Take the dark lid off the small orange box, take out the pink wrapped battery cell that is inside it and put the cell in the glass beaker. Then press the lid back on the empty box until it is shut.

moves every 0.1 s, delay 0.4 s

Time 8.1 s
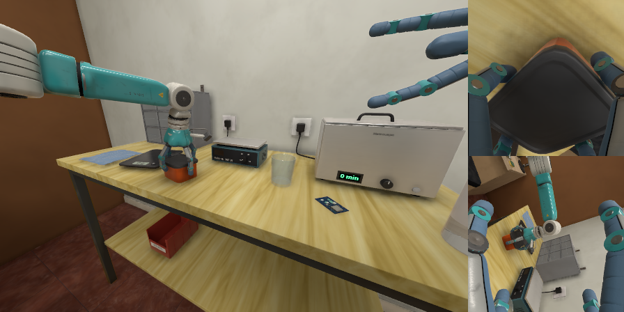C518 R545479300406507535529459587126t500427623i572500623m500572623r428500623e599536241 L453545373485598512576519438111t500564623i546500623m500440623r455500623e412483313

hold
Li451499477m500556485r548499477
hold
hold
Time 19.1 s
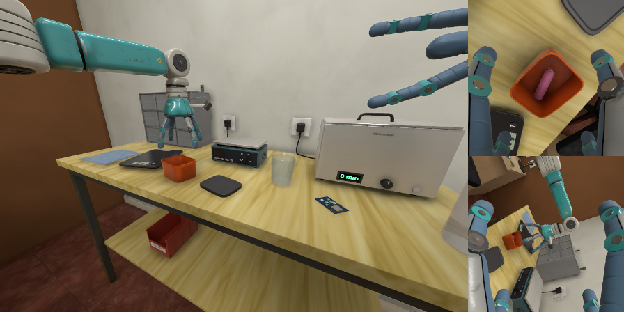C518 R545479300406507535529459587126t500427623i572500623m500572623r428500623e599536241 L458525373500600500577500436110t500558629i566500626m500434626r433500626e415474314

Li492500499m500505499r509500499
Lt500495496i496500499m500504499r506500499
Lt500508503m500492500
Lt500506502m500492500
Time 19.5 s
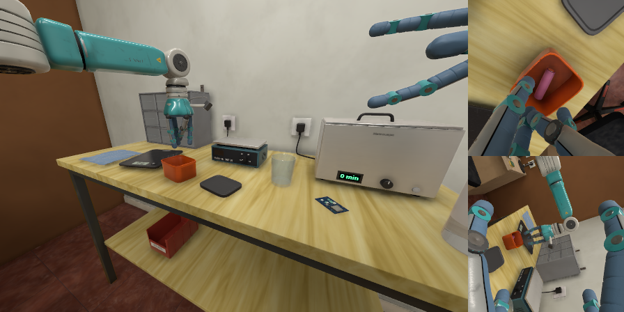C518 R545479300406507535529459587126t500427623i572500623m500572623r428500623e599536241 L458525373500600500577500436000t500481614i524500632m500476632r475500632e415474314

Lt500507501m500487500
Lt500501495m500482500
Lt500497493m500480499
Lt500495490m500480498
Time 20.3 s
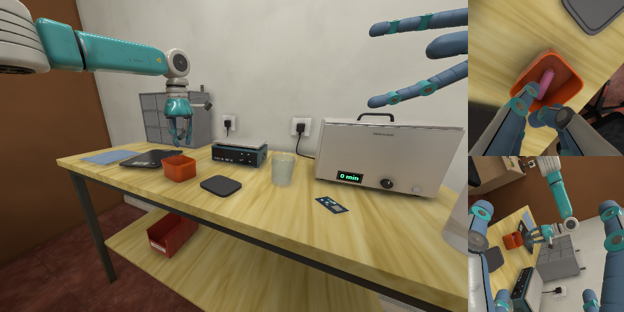C518 R545479300406507535529459587126t500427623i572500623m500572623r428500623e599536241 L458525373500600500577500436017t500485610i518500631m500454631r482500630e415474314

Lt500498489m500487495
Lt500499490m500492496
Lm500492496
L500499499500497500500m500493496
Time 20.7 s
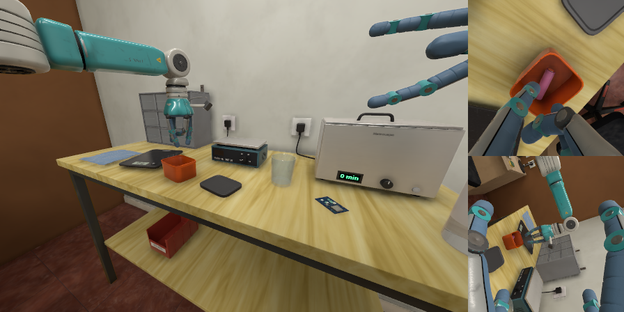C518 R545479300406507534529459587126t500427623i572500623m500572623r428500623e599536241 L458525373500600500577500436030t500478597i518500631m500435627r482500630e415474314

L499499498501494500500m500492496
L498500498502489501500m500493496
L497500498503483502500m500493496
L497502497503477503500m500493496
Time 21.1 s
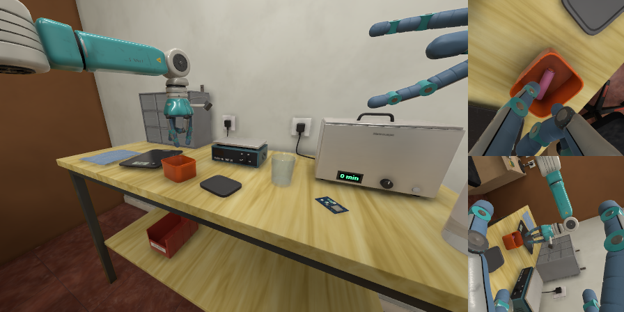C518 R545479300406507535529459587126t500427623i572500623m500572623r428500623e599536241 L458525373500600500577500437037t500477585i518500631m500427624r482500630e415474314

L496505496504472503500m500493495
L496509496505473502500m500493495
L497513497505478501500m500493495
L498519498503485501500m500493495
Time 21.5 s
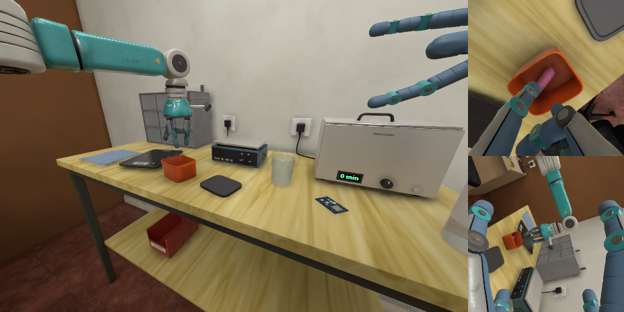C518 R545479300406507534529459587126t500427623i572500623m500572623r428500623e599536241 L457526373498600503589504454042t500477585i518500631m500422622r482500630e413474314

L499523499m500493495
L500523499m500493495
L499518499m500493495
L500511499501500500500m500493495
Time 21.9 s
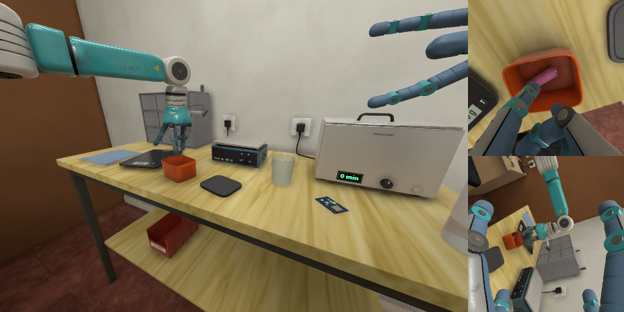C518 R545479300406507534529459587126t500427623i572500623m500572623r428500623e599536241 L455531372493599508599508488046t500477585i518500631m500417619r482500630e411476313

L500504499m500494495
Lm500494494
Lm500494494
Lm500494494
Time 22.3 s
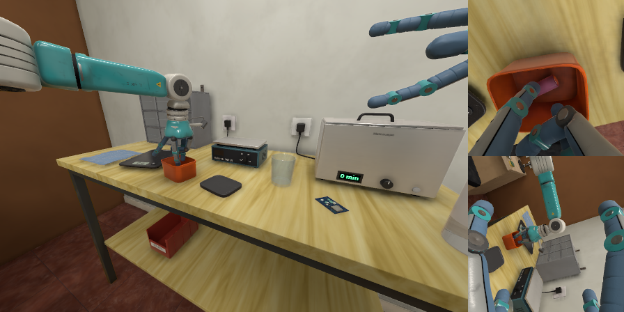C518 R545479300406507535529459587126t500427623i572500623m500572623r428500623e599536241 L455540372492599508599509491052t500477585i518500631m500411615r482500630e411480313

L500501499m500494494
L501506499m500494494
L501510499m500494494
L500510499m500494494
L500509499m500494494
L500509499
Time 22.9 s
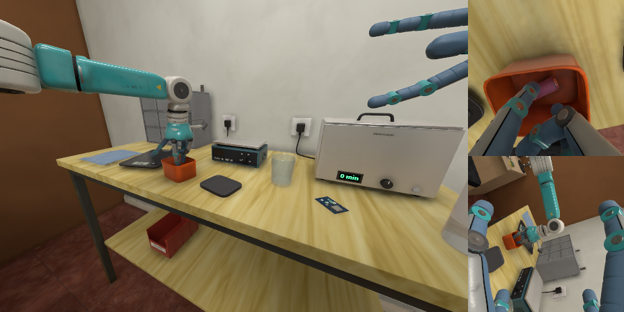C518 R545479300406507535529459587126t500427623i572500623m500572623r428500623e599536241 L455541372492599509599509491057t500477585i518500631m500407611r482500630e411481313

L500509499
L499508499m500497497
L499505499
L500502499m500499498
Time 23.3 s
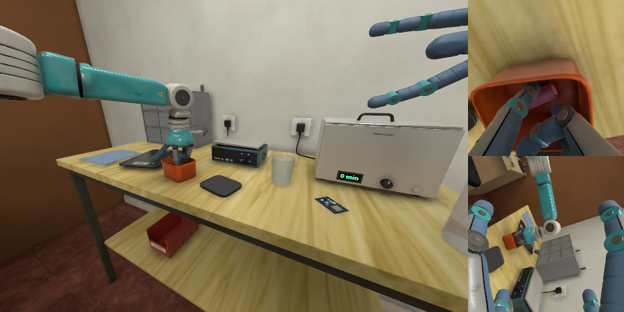C518 R545479300406507535529459587126t500427623i572500623m500572623r428500623e599536241 L455546371492599509599509491060t500477585i518500631m500403608r482500630e412484313

hold
hold
L500499500m500498498
L500498500m500496496
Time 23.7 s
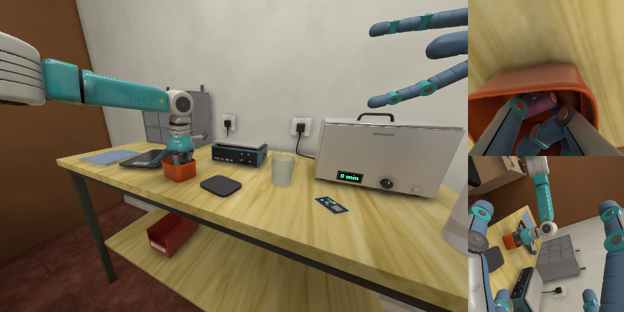C518 R545479300406507535529459587126t500427623i572500623m500572623r428500623e599536241 L455550371492599508599509491063t500477585i518500631m500401606r483500630e412485313

Lm500497496
Lm500499498
hold
Lm500498498
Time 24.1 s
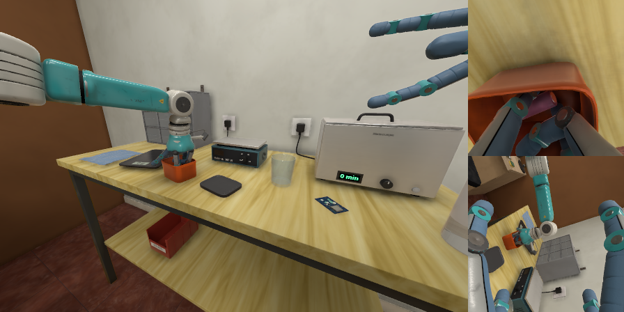C518 R545480300406507535529459587126t500427623i572500623m500572623r428500623e599536241 L455550371492599508599509491060t500477585i518500631m500403608r483500630e413485313

Li508500500m500496496r492500500
Li496500498m500496496r504500498
Li487500496m500498498r512500496
Li481500493r498500499
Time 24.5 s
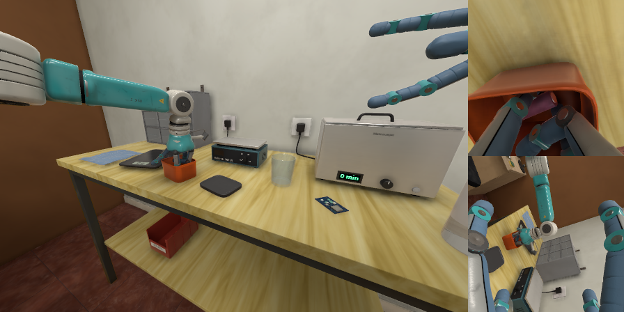C518 R545479300406507535529459587126t500427623i572500623m500572623r428500623e599536241 L455550372492599508599509491060t500477585i518500631m500403608r483500630e413485313

Li481500492m500501501r509500496
Li481500491r515500494
Li482500490r519500493
Li482500490m500501501
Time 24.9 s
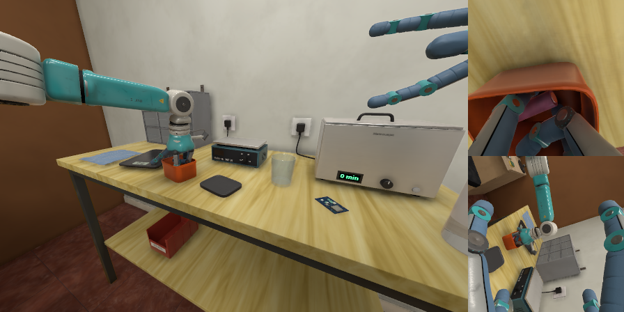C518 R545479300406507534529459587126t500427623i572500623m500572623r428500623e599536241 L455550372492599509599509491063t500477585i516500629m500400605r484500629e413485313

hold
hold
L500491499
L500483499
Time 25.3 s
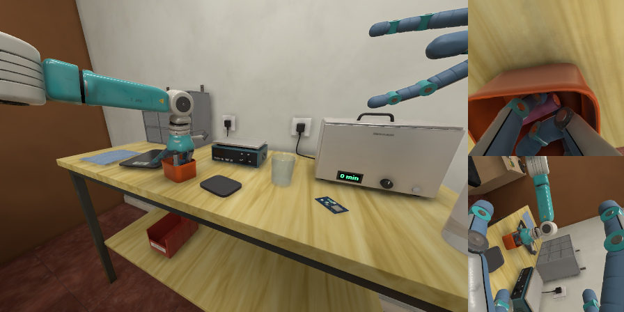C518 R545479300406507534529459587126t500427623i572500623m500572623r428500623e599536241 L455550372492599509599509491062t500477585i508500627m500401606r482500629e413485313

L500474499
L500469499
L500468499
L500466499
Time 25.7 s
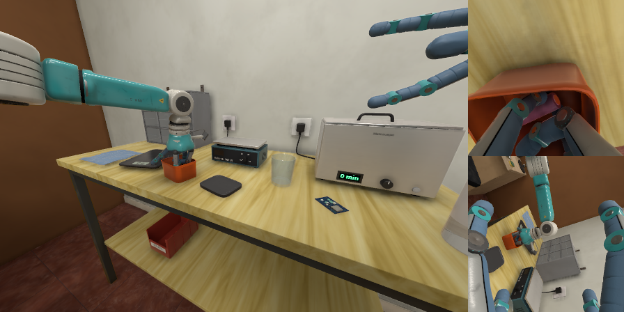C518 R545480300406507535529459587126t500427623i572500623m500572623r428500623e599536241 L455549371492599508599509491062t500477585i508500627m500402606r481500629e412485313

L499462499500499500500
L502457499500498499500
L511460497502496495500
L522465496504493490500
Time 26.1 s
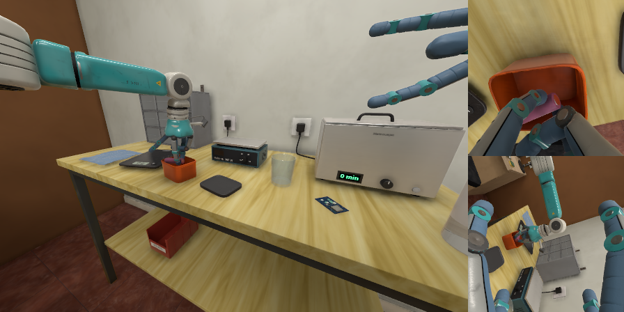C518 R545479300406507534529459587126t500427623i572500623m500572623r428500623e599536241 L456537371492599509599509491062t500477585i508500627m500402606r481500629e411479313

L533475494506490484500
L542484493507489480500
L545489492508489478500
L545490493508488478500
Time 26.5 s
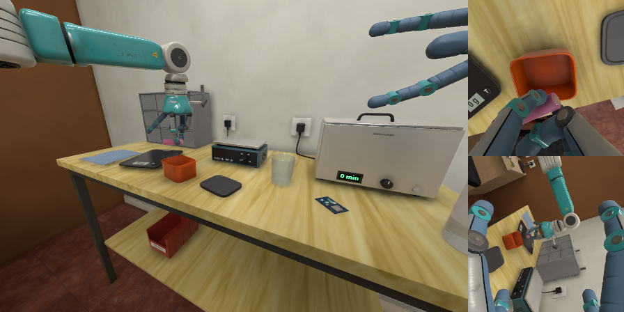C518 R545480300406507534529459587126t500427623i572500623m500572623r428500623e599536241 L458521371495599510600506495062t500477585i508500627m500402606r481500629e411471313

L545491492508488478500
L547493492508489478500
L548495492505490481500
L547498493501490485500
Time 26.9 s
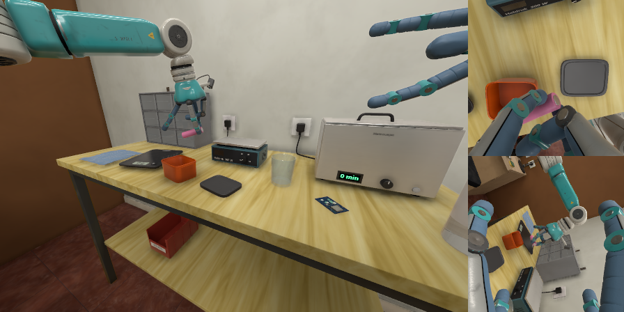C518 R545480300406507534529459587126t500427623i572500623m500572623r428500623e599536241 L475513369519596521597478509062t500477585i508500627m500402606r481500629e409472313

L547501493499492489500
L547504493497493491500
L547505493496493492500
L547506493496493492500
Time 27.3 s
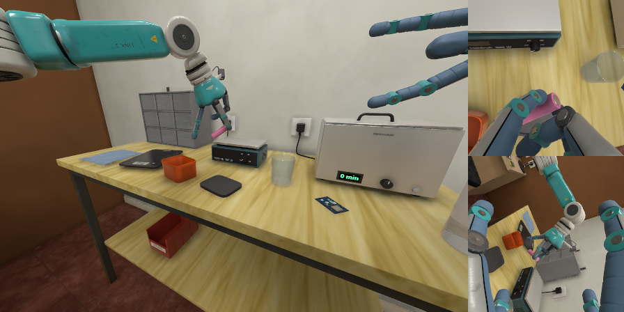C518 R545479300406507534529459587126t500427623i572500623m500572623r428500623e599536241 L496510367542583536583449521062t500477585i508500626m500402606r481500629e410477313

L544506493496494493500
L539506494496495493500
L530504496497496495500
L520502497499497497500
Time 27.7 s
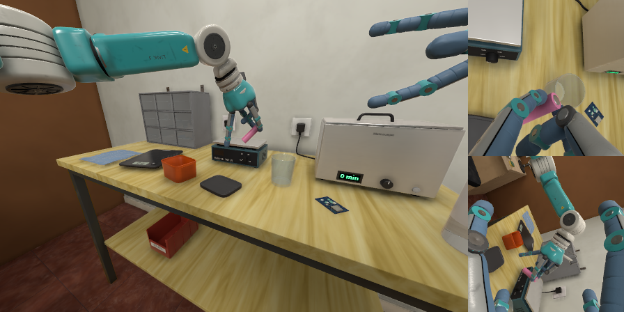C518 R545479300406507535529459587126t500427623i572500623m500572623r428500623e599536241 L517512364550578538572438532062t500477585i508500626m500402606r481500629e424481315

L509499498500498498500
hold
hold
hold
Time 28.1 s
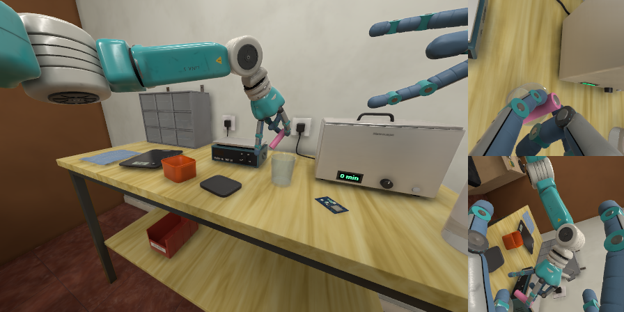C518 R545480300406507535529459587126t500427623i572500623m500572623r428500623e599536241 L534515362554575537563434541062t500477585i508500626m500402606r481500629e438484315

hold
L501504498501501499500i489500495m500500499r511500496
L502510498
L502515499501500499500m500500499
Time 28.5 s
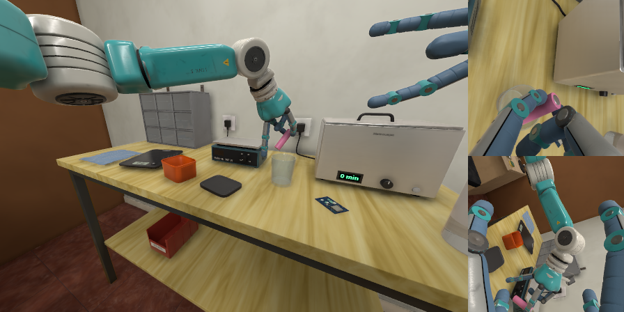C518 R545480300406507535529459587126t500427623i572500623m500572623r428500623e599536241 L536515362555574538561433543062t500477585i508500626m500402606r481500629e440485315

L502517499
L501518499m500499500
L499516500499500501500i493500497m500499500r507500498
L498515501
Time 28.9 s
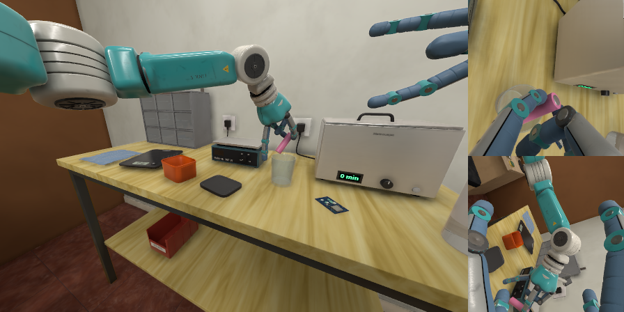C518 R545480300406507535529459587126t500427623i572500623m500572623r428500623e599536241 L537519362556573539560432541060t500477585i508500627m500403608r481500629e440486315

L498514501498500503500
L498511500496500506500
L499508499495500508500
L498508500494500509500
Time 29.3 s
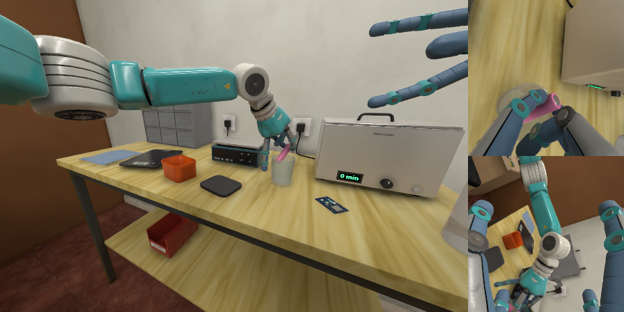C518 R545479300406507535529459587126t500427623i572500623m500572623r428500623e599536241 L537527362556574538561433542061t500477585i508500627m500403607r481500630e440491314

L498508500494500509500
L498506500495500507500
L499504499496500505500
L499501499498500503500
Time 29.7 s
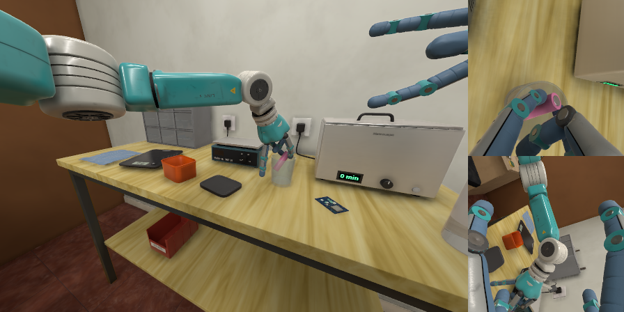C518 R545479300406507535529459587126t500427623i572500623m500572623r428500623e599536241 L536532362549581534566441546060t500477585i508500627m500404608r480500630e444491313

hold
Li496500498r505500499
hold
Li501500500r499500500
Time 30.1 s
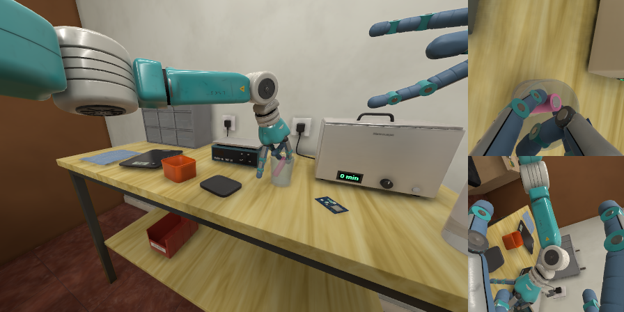C518 R545479300406507535529459587126t500427623i572500623m500572623r428500623e599536241 L535536363541587527572451550060t500477585i508500627m500404608r480500630e450489312

Lr498500500
L499498500i502500501
Lr498500500
hold
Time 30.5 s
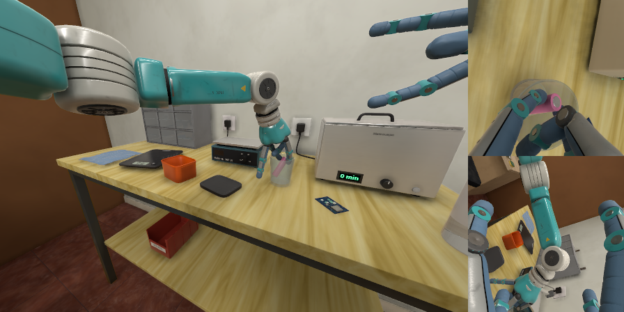C518 R545480300406507535529459587126t500427623i572500623m500572623r428500623e599536241 L535536362540587527572451550060t500477585i508500627m500404608r480500630e451489312

Li502500501
hold
hold
hold
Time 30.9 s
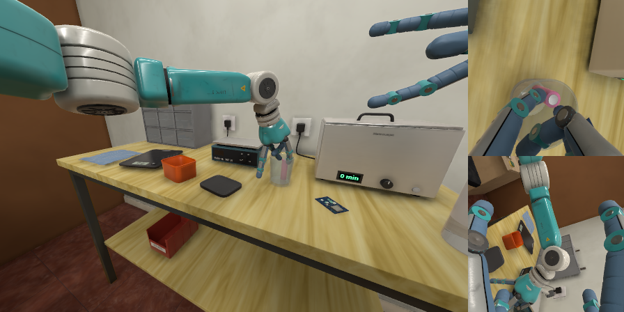C518 R545479300406507535529459587126t500427623i572500623m500572623r428500623e599536241 L535536363540587527572451550060t500477585i509500627m500404608r479500630e451489312

hold
L499491499t500500499
L499483498
L498476498t500500501i502500501r498500500
L497473497t500499500
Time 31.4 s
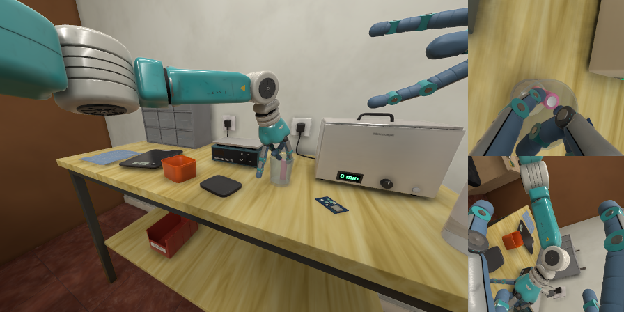C518 R545479300406507535529459587126t500427623i572500623m500572623r428500623e599536241 L535536363540587527572451550060t500477585i510500628m500404608r479500630e451489312

L496476498i502500501r498500500
Lt500499500i501500500
L500496499t500501500r498500500
hold
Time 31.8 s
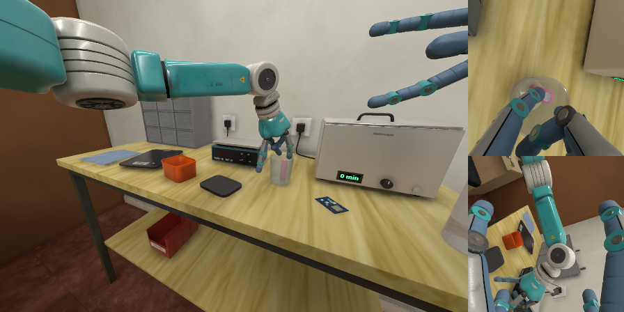C518 R545479300406507534529459587126t500427623i572500623m500572623r428500623e599536241 L535530362540587527572451550060t500477584i511500628m500404608r477500630e449486313

L499496499t500501501r498500500
L498491499t500500501i501500500
L496486498501501501500t500499500r498500500
L491484497503505504500i501500500
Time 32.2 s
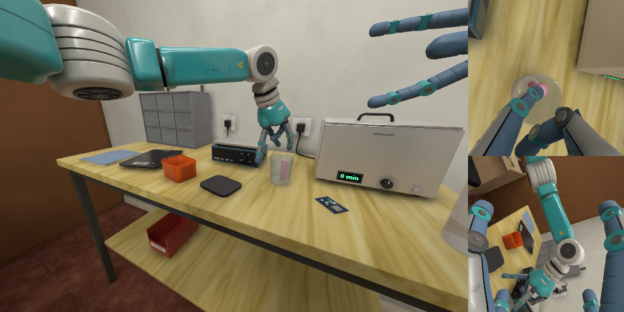C518 R545480300406507534529459587126t500427623i572500623m500572623r428500623e599536241 L534524362540587527572451550059t500476585i513500629m500404608r476500630e448483314

L484485496506511508500t500500499i502500501r498500500
L475487495509517513500t500501501
L468489494512521516500t500501501i502500501r498500500
L464491493513524517500t500501500r498500500
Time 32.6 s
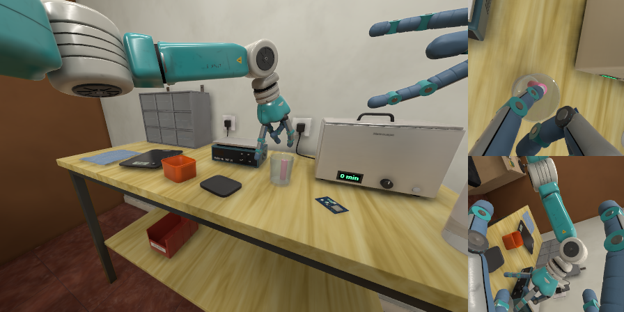C518 R545480300406507535529459587126t500427623i572500623m500572623r428500623e599536241 L533521362540587528572451549060t500477585i513500629m500404608r474500630e447481314

L462494493511525517500t500499500
L462498494506527516500i501500500r498500500
L463501494500529515500t500501500r498500500
L464505494497530515500t500501501
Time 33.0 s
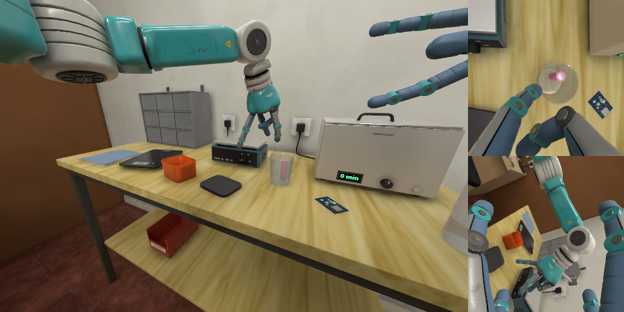C518 R545480300406507534529459587126t500427623i572500623m500572623r428500623e599536241 L523516360531590531589461525060t500477585i515500630m500404608r472500630e440476316

L467510495496529515500r498500500
L471518496493527515500t500500499r498500500
L477526497491523514500t500500499i501500500
L487532498490517511500r498500500
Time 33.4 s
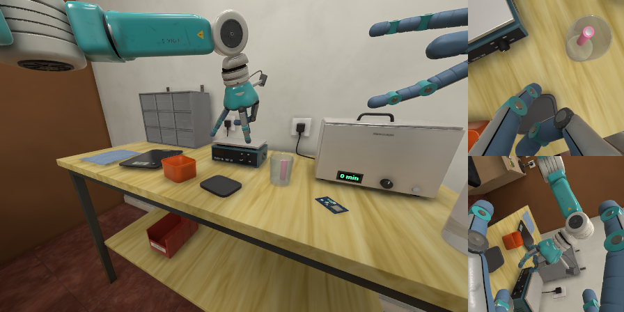C518 R545480300406507534529459587126t500427623i572500623m500572623r428500623e599536241 L506516358522593529597483483059t500476585i516500630m500404608r470500630e427472316

L496532499490511509500t500501501r498500500
L500525499492507506500i501500500
L500516499495504504500i501500500r498500500
Li502500500r498500500
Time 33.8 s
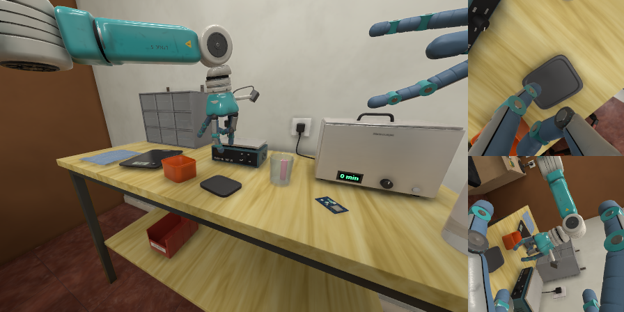C518 R545480300406507535529459587126t500427623i572500623m500572623r428500623e599536241 L493524355509599513585499447060t500477585i517500630m500404608r468500630e424473316

hold
Lt500500499r498500500
L500498500i502500500r498500500
Lt500500501i503500501r498500500
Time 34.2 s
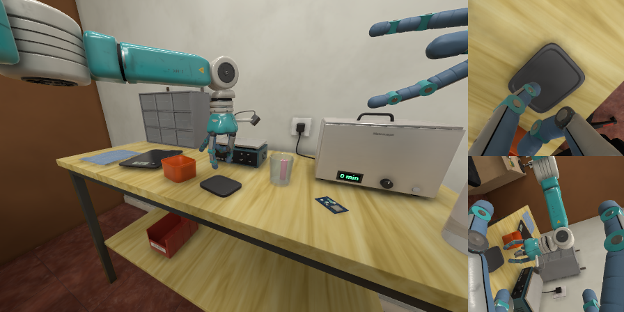C518 R545480300406507535529459587126t500427623i572500623m500572623r428500623e599536240 L492535355501600500578500437061t500478586i518500630m500404608r466500630e431478316

Lt500509516i512500502m500504504r491500500
Lt500538538i530500500m500512509r480500498
Lt500573539i543500496m500520513r470500495
Lt500580522i543500492m500520511r471500493
Lt500556504m500514507
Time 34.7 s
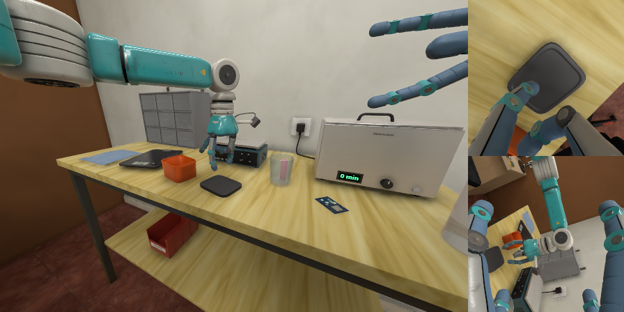C518 R545479300406507535529459587126t500427623i572500623m500572623r428500623e599536241 L492536355500600500578500437061t500478585i520500630m500404608r463500630e431478316

Lt500532494
Lt500514496
hold
L499501499t500499499i498500499m500504500r502500499
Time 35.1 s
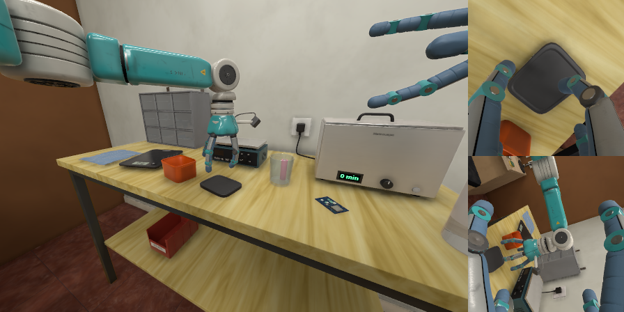C518 R545480300406507535529459587126t500427623i572500623m500572623r428500623e599536241 L492536355500600500578500437107t500541629i557500629m500420620r438500627e431478316

L498507499r503500500
L496514499m500503500
L493522499501501501500t500499500
L492527498
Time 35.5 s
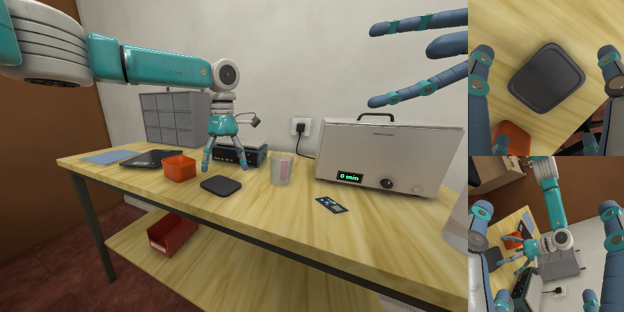C518 R545479300406507535529459587126t500427623i572500623m500572623r428500623e599536241 L492536355500600500578500437126t500572623i572500624m500427623r428500623e431478316

L495524499
L498520499
L499516499
L499512499
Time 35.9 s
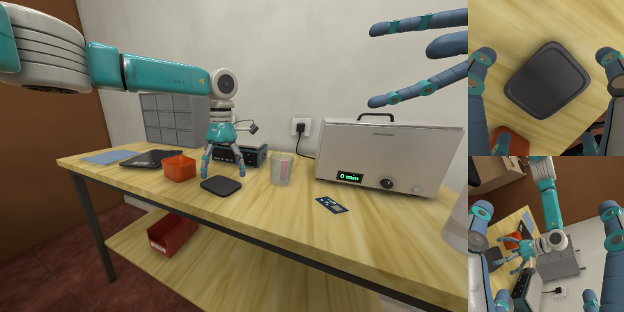C518 R545480300406507535529459587126t500427623i572500623m500572623r428500623e599536241 L490542355500600500578500437125t500569623i569500623m500431623r431500623e430482316

L499506500
hold
L500499499
hold
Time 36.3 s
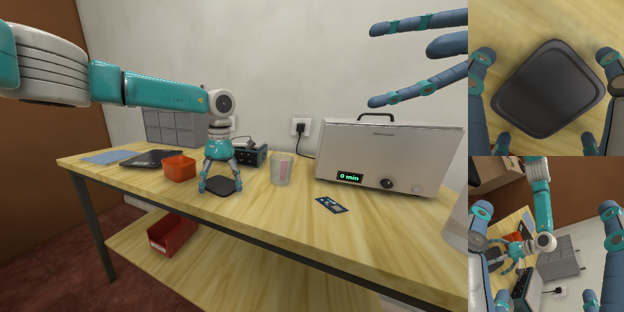C518 R545480300406507535529459587126t500427623i572500623m500572623r428500623e599536241 L489552355499600501577501436125t500569623i569500623m500431623r431500623e430487315

Lt500495500i494500500m500505500r505500500
hold
Lt500495500m500505500r505500500
Lt500496500i495500500m500505500r506500500
Lt500496500i495500500m500505500r506500500
Li494500500m500505500r506500500
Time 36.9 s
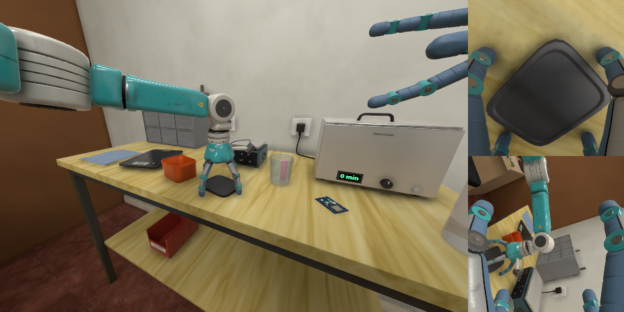C518 R545480300406507535529459587126t500427623i572500623m500572623r428500623e599536241 L489553355499600500577501437124t500569623i568500623m500432623r431500623e430487315

Lt500496500i494500500m500505500r506500500
Lt500501500i494500500m500500501r507500500
Li494500501r507500501
Li494500501r507500501
